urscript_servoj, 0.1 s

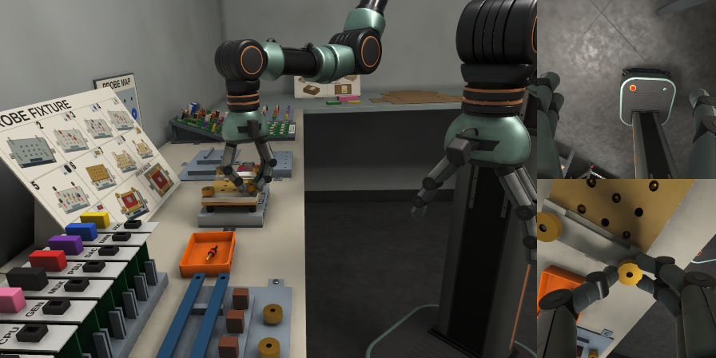R joints 27 -3 70 -3 -96 -169, 561 -209 87, 0 1 -100, -98 18 0, 15, tips 0 -15 145, 12 17 146, -12 17 146. L joints 13 -10 94 -10 -106 89, 484 183 114, 0 0 -100, 0 -100 0, 126, tips 0 75 145, 12 -74 147, -12 -74 147. Torso joints 880. Base. Camera 941 364 348, -56 -75 -35, -79 61 -5
servoj([0.4667, -0.0597, 1.2162, -0.0468, -1.6794, -2.9426]) # right
rq_move(224) # right
set_thumb([0.000, -0.015, 0.145]) # right
set_index([0.012, 0.017, 0.146]) # right
set_middle([-0.012, 0.017, 0.146]) # right
servoj([0.2271, -0.1661, 1.6326, -0.1684, -1.8581, 1.5601]) # left
rq_move(0) # left
set_thumb([0.000, 0.075, 0.145]) # left
set_index([0.012, -0.074, 0.147]) # left
set_middle([-0.012, -0.074, 0.147]) # left
set_torso([0.880])
set_base([0.000, 0.000, 0.0000])

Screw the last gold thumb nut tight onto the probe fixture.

servoj([0.4580, -0.0609, 1.2178, -0.0513, -1.6700, -2.9252]) # right
rq_move(254) # right
set_thumb([0.000, -0.007, 0.142]) # right
set_index([0.012, 0.008, 0.143]) # right
set_middle([-0.012, 0.011, 0.144]) # right
servoj([0.2265, -0.1663, 1.6336, -0.1686, -1.8583, 1.5599]) # left
